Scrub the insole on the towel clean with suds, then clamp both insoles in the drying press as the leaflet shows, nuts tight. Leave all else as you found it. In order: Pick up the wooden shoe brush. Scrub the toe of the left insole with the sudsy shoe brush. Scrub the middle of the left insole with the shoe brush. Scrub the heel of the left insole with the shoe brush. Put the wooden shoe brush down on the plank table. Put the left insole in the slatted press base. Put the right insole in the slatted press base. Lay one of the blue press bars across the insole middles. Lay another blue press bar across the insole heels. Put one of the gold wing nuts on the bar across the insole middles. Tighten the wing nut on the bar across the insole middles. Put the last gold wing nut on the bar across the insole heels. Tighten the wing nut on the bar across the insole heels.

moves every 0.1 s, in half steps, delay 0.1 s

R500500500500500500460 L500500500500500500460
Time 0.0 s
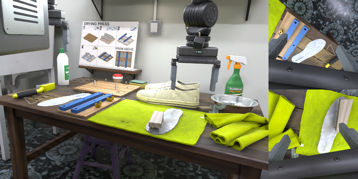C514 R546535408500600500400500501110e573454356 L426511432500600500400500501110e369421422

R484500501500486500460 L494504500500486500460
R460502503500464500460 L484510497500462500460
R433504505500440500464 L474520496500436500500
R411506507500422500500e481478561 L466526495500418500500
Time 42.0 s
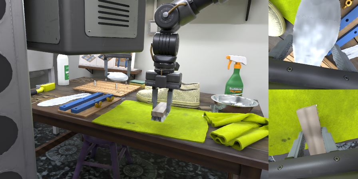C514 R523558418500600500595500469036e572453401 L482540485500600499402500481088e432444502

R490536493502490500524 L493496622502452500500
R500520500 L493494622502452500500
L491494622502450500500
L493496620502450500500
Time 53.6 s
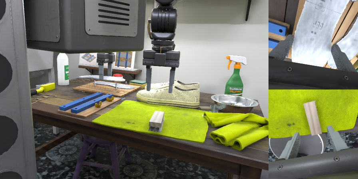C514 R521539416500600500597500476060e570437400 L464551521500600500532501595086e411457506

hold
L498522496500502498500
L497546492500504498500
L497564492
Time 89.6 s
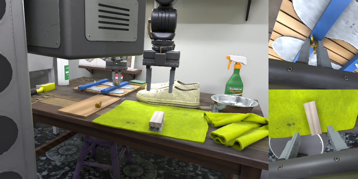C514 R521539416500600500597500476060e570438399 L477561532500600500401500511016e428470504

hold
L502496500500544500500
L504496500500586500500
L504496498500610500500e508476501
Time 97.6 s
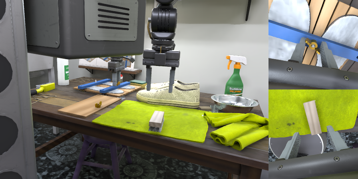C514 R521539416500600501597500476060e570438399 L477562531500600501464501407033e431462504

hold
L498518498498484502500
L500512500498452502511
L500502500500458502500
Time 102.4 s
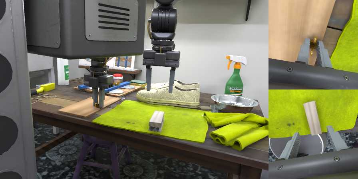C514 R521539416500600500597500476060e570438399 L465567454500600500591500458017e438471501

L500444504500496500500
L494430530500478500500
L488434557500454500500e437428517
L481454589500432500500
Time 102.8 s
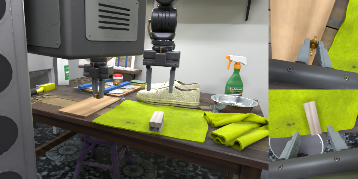C514 R521539416500600500597500476060e570438399 L465556458500600500594500467017e436464502

L478476605500418500500
L475490614500412500500
L475492616500410500500
L475490614500410500500
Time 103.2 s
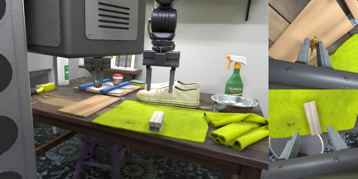C514 R521539416500600500597500476060e570438399 L460552478500600500598500522017e416456506

L475490614502408500500e436490497
L475490614502410500500e454490494
L477492615502412500500
L475492614500412500500
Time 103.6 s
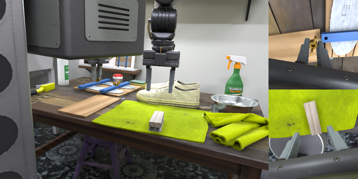C514 R521540416500600500597500476060e570438399 L455550501500600500566500575017e402454505

L475490614502410500500
L475492614502410502500
L477490615502412500500
L477492615502412500500e520500504
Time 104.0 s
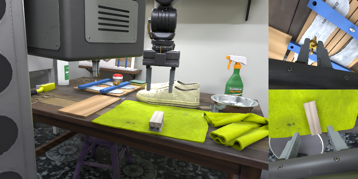C514 R521539416500600501597500476060e570438399 L451548521500600500517500598017e398455505

L478492611502412500500
L483492593502426500500
L487496569502444500500
L493498540502470500500
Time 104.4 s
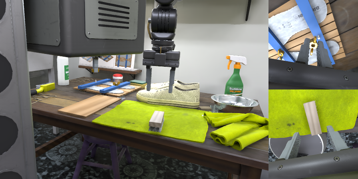C514 R521540416500600500597500476060e570438400 L446546545500600500455501590017e403456506

hold
hold
hold
hold
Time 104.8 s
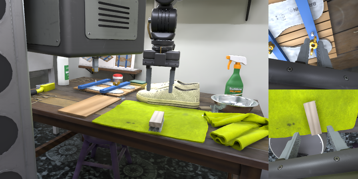C514 R521539416500600500597500476060e570438400 L445546548500600500448500585017e406457506

hold
hold
hold
hold
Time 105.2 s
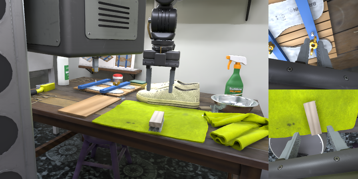C514 R521539416500600500597500476060e570438399 L445546548500600500448500585017e406457506

L502514500
L504532498
L504542498500500502500
L502540498
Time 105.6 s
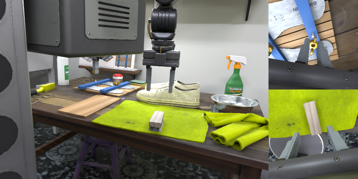C514 R521539416500600500597500476060e570438399 L446550548500600500448500585017e407459506

L500534498
L500526498
L500516500
hold
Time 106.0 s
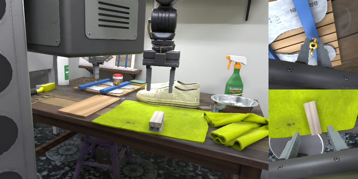C514 R521539416500600500597500476060e570438399 L446557548499600500448500585017e409463506

hold
hold
hold
hold
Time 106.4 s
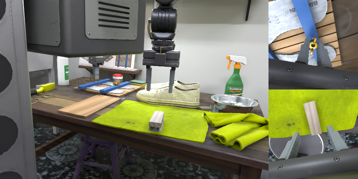C514 R521539416500600500597500476060e570438399 L446557548499600500448500585017e409464506

hold
hold
hold
hold
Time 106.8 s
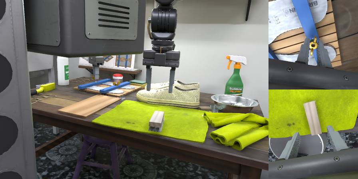C514 R521539416500600500597500476060e570438399 L446557548499600500448500585017e409464506

hold
hold
hold
hold
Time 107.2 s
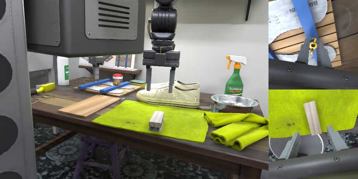C514 R521539416500600500597500476060e570438399 L446557548499600500448500585017e409464506

hold
L500502498
L500506498
L500508500
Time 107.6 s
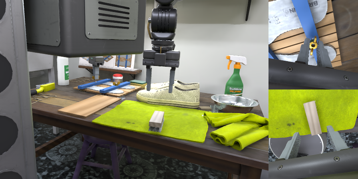C514 R521539416500600500597500476060e570438399 L446557548499600500448500585017e409464506

L500510500
L500510500
L500510500
hold
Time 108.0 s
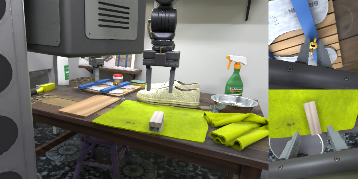C514 R521539416500600500597500476060e570438399 L446560548499600500448500585017e409465506

hold
hold
hold
L502500500500500500529
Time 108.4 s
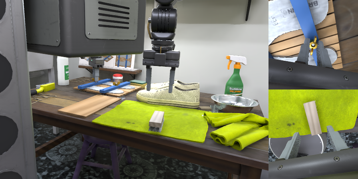C514 R521539416500600500597500476060e570438399 L446560548499600500448500585017e410465506

hold
hold
hold
hold
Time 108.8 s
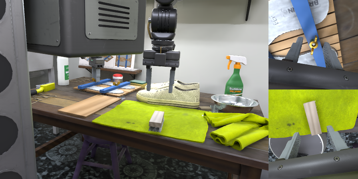C514 R521539416500600500597500476060e570438399 L446560548499600500448500585046e410465506

hold
L500500496
L505500490
L515500491500498500500
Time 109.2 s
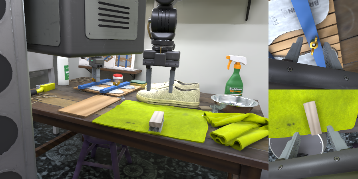C514 R521539416500600500597500476060e570438399 L446560547499600500448500585046e410465506

L530498500500492500500
L540498503500490500500
L542500495500488500500
L534500481500488500500
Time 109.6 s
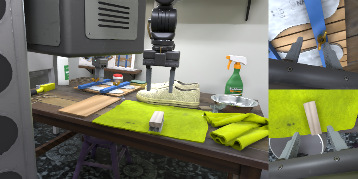C514 R521539416500600500597500476060e570438399 L452560547499600500444500583046e414466506

L520500469500488500500
L507500464500490498500
L491500461500490498500
L477500466500488500500e458492503
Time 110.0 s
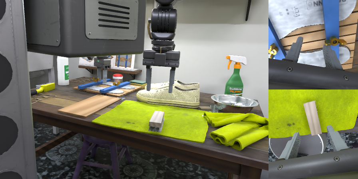C514 R521539416500600500597500476060e570438400 L455560541500600500438499578046e414467506

L466500473498488500500
L461498487498488500500
L462498501498488500500
L469500518500488500500
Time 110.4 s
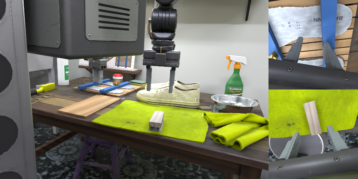C514 R521539416500600500597500476060e570438399 L450560537500600500433500574046e405465506

L478500528500488500500
L489500537500488502500
L503500542500488502500
L519500542502490500500
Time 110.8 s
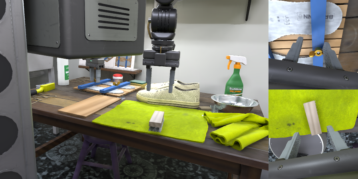C514 R521539416500600500597500476060e570438399 L446560543500600499426500567045e404466506

L531500534502490500500
L542500523502488500500
L543500509500488500500
L539498493500490500500
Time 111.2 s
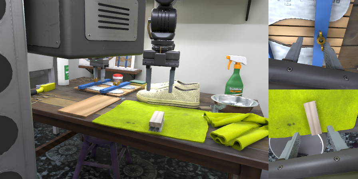C514 R521539416500600500597500476060e570438399 L452560549499600500421500561046e415468506

L532498480500490500500
L521498467500490500500
L505498460500488500500
L489500459500488498500
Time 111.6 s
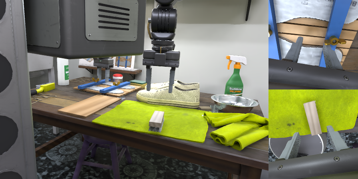C514 R521539416500600500597500476060e570438399 L457560545499600500417499555046e418468505

L477500464500488498500
L468500475500488500500
L463500489498488500500
L463500505498488500500
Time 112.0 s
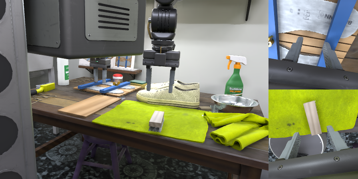C514 R521539416500600500597500476060e570438399 L453560539500600501412499548046e408468506

L468500522500488500500e488496501
L477500532500488502500e510494501
L491500543500488500500
L506498547500488500500
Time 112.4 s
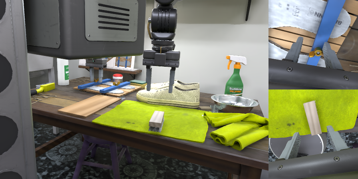C514 R521539416500600500597500476060e570438399 L447560543500600500409500541045e405468505

L519500544502490500500
L532500533502490500500
L539500521502490500500
L540498505500488500500
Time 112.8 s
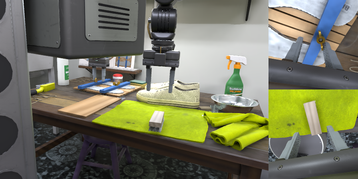C514 R521539416500600500597500476060e570438399 L451560551500600500406500534046e415469505

L537498489500488500500
L530500474500490500500
L519500463500490500500
L501498460500488500500
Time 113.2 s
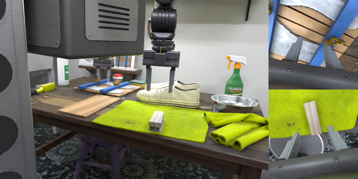C514 R521539416500600500597500476060e570438399 L457560548499600500404500527046e421470505

L489498461500488500500
L477498466500488500500
L468500477500488500500
L462500495500488500500
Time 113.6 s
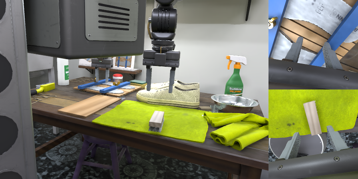C514 R521539416500600500597500476060e570438399 L455560541500600500402500519046e413470505

L463502509498488500500
L468500524498488500500
L477500536500488500500
L491500545500488500500
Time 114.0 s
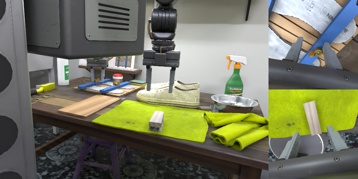C514 R521539416500600500597500476060e570438399 L449560544500600500401500511045e407470505

L504500548500488502500
L519500544500490502500
L530498532502490500500
L537498515502490500500
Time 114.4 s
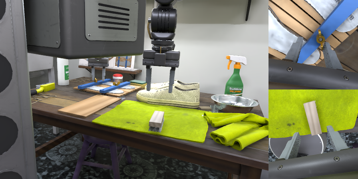C514 R521539416500600500597500476060e570438399 L450560552500600499400500503046e417471505

L538498501502488500500
L535500485502490500500
L528500472500490500500
L517500461500490500500e465494505
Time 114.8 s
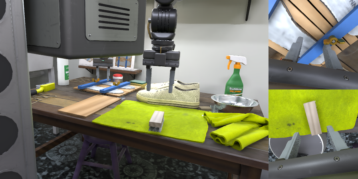C514 R521539416500600500597500476060e570438399 L456560552499600500400499496046e425472504

L503500458500488500500
L489498461500488498500
L474498470500488498500
L465500483500488500500
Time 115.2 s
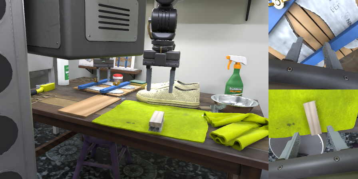C514 R521539416500600500597500476060e570438399 L457560545499600500401499489046e417472505

L462500497498488500500
L463500513498488500500
L466500529500488500500
L474502530500490502500
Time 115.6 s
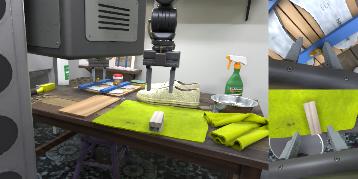C514 R521539416500600500597500476060e570438399 L450560545500600500402500480045e409472505

L479504518
L485504507
L490502501
hold
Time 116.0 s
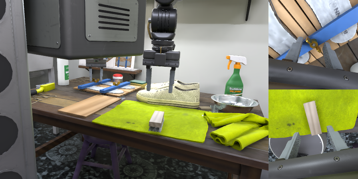C514 R521539416500600500597500476060e570438399 L446561548500600500403499476046e409472505

L500500500
L500500500500500500460
L500500500500500500460
L500500500500500500460
